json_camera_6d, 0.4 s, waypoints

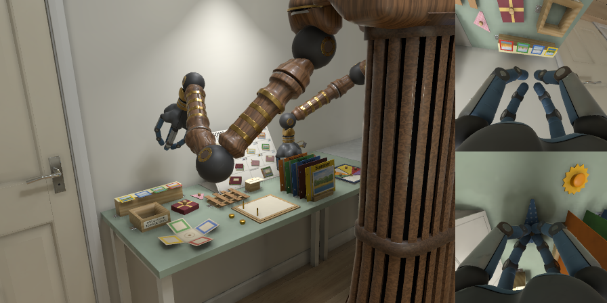R 315 127 1819, 8 97 21, -16 22 -96, 8, tips 0 -12 177, 14 0 179, 0 16 179, -13 -1 178. L -240 -32 1459, -41 76 50, 1 55 -84, 24, tips 0 22 179, 22 0 179, 0 -22 179, -21 0 179. Camera 646, -5 -96 -27
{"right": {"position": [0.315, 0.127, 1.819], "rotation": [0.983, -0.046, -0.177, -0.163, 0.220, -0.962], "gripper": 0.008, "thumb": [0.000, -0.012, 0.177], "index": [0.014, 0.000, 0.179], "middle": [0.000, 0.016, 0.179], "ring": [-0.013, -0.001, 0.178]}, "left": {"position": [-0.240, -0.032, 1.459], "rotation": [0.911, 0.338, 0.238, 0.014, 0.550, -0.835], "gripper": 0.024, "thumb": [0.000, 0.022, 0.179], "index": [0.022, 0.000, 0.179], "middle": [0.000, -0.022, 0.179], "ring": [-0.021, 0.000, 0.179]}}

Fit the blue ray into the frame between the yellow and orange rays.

{"right": {"position": [0.327, 0.088, 1.837], "rotation": [0.948, 0.073, -0.309, -0.317, 0.268, -0.910], "gripper": 0.000, "thumb": [0.000, -0.001, 0.170], "index": [-0.005, 0.000, 0.166], "middle": [0.000, -0.006, 0.166], "ring": [0.005, 0.000, 0.167]}, "left": {"position": [-0.240, -0.032, 1.459], "rotation": [0.910, 0.339, 0.238, 0.014, 0.549, -0.835], "gripper": 0.024, "thumb": [0.000, 0.022, 0.179], "index": [0.022, 0.000, 0.179], "middle": [0.000, -0.022, 0.179], "ring": [-0.022, 0.000, 0.179]}}
